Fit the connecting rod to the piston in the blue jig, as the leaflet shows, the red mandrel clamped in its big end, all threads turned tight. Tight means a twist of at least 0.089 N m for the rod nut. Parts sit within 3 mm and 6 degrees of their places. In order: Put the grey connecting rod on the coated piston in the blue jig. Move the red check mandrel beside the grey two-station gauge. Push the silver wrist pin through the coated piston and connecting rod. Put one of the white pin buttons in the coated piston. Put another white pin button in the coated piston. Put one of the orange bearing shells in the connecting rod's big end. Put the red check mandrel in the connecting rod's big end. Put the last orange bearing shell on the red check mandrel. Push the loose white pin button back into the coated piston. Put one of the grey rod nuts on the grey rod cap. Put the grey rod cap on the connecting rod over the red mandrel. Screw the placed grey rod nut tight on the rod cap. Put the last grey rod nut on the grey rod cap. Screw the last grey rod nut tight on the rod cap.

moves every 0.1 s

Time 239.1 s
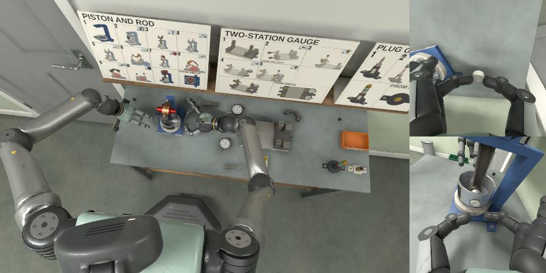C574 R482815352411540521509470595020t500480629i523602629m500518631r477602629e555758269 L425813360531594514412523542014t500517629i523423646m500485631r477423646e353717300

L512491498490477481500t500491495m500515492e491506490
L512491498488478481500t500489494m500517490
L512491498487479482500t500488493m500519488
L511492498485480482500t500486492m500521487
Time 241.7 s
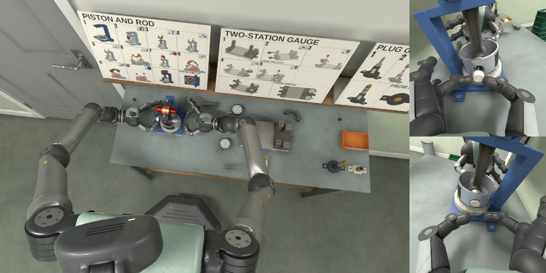C574 R482815352411540521509470595020t500480629i523602629m500518631r477602629e555758269 L449816357597525500493525404014t500517629i523422645m500485631r477422645e371746295

hold
hold
L503499498
L505500498
L506500498
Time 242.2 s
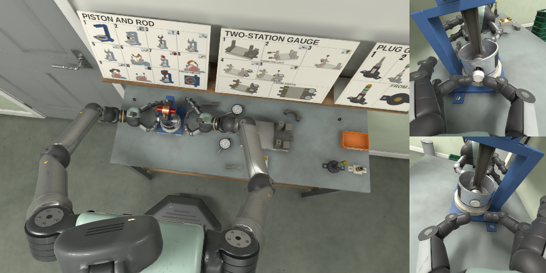C574 R482815352411540521509470595020t500480629i523602629m500518631r477602629e555758269 L450816357597525500493525404014t500517629i523422645m500485631r477422645e372747295

L506500498
L506499498500501500500
L504498499
L503498499
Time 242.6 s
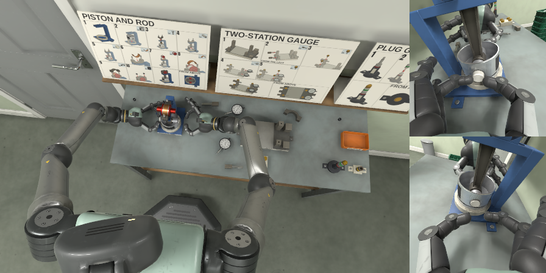C574 R482815352411540521509470595020t500480629i523602629m500518631r477602629e555758269 L452816357597525499492525404014t500517629i523422645m500485631r477422645e373747295

hold
L501498498
L501498499
hold
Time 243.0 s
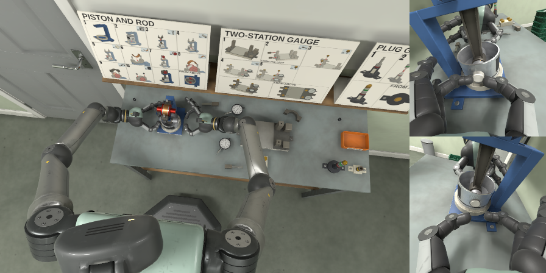C574 R482815352411540521509470595020t500480629i523602629m500518631r477602629e555758269 L453816357597525499492525404014t500517629i523422645m500485631r477422645e373747295

L501499499
L500500499
hold
L501500498
